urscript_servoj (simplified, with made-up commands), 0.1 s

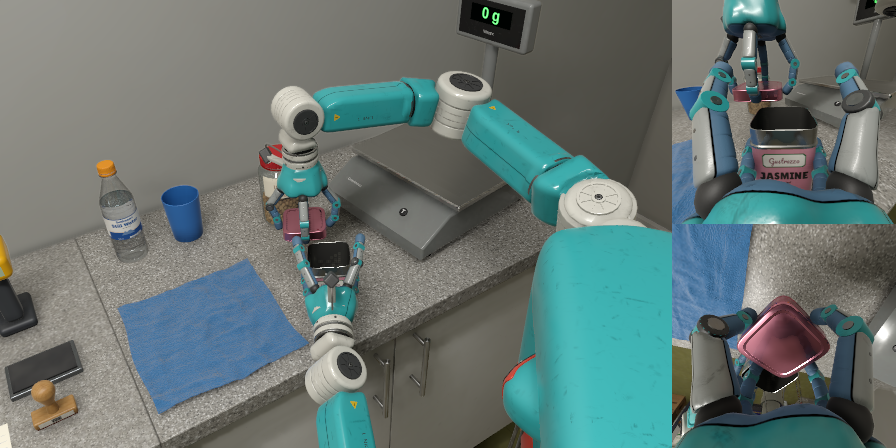R joints 83 71 -66 90 -81 97 21, 501 -355 135, 0 1 -100, -96 -28 -1, 75, tips 0 -45 123, 44 0 123, 0 43 123, -44 0 123. L joints 50 -7 -51 73 -89 7 -101, 438 -278 118, 27 -95 16, -72 -8 69, 118, tips 0 72 123, 72 0 123, 0 -59 128, -59 0 128. Torso joints 396. Camera 245 425 750, 20 -77 -60, -97 -23 -3
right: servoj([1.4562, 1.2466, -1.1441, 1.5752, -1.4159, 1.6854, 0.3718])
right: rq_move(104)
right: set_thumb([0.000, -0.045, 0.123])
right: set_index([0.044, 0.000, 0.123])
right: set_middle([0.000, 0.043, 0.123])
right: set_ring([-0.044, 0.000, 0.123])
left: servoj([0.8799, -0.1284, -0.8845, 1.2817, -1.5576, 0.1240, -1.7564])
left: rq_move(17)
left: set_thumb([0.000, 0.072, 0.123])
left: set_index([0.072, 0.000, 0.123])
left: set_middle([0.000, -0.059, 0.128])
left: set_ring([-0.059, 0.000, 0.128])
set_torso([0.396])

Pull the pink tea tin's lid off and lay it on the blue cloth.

right: servoj([1.4884, 1.1040, -1.1691, 1.3205, -1.4725, 1.6945, 0.2542])
right: rq_move(133)
right: set_thumb([0.000, -0.016, 0.114])
right: set_index([-0.004, 0.002, 0.102])
right: set_middle([0.000, -0.004, 0.101])
right: set_ring([0.003, 0.002, 0.102])
left: servoj([0.8832, -0.1173, -0.8950, 1.2920, -1.5793, 0.1161, -1.7220])
left: rq_move(23)
left: set_middle([0.000, -0.057, 0.128])
left: set_ring([-0.057, 0.000, 0.128])
